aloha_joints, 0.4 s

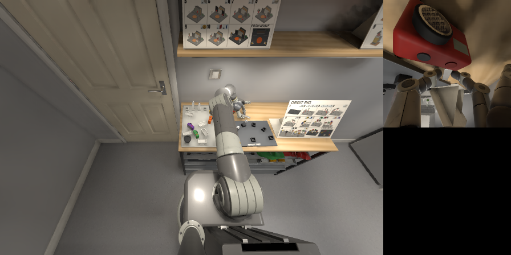R joints -4 86 -38 47 -20 72 3, 710 -302 25, -21 -61 -76, 91 -41 8, 20, tips 0 -24 176, 30 125 157, 0 19 178, -30 125 157. Torso joints 879. Base. Camera 9 156 896, 55 -1 -84, -1 -100 0
[-0.077, 1.504, -0.671, 0.824, -0.347, 1.248, 0.055, 0.13, 0.000, -0.024, 0.176, 0.030, 0.125, 0.157, 0.000, 0.019, 0.178, -0.030, 0.125, 0.157, 0.879, 0.000, 0.000, 0.000]

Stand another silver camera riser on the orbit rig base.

[-0.076, 1.508, -0.669, 0.823, -0.341, 1.236, 0.067, 0.00, 0.000, -0.011, 0.171, 0.030, 0.119, 0.162, 0.000, 0.001, 0.171, -0.030, 0.118, 0.163, 0.879, 0.000, 0.000, 0.000]
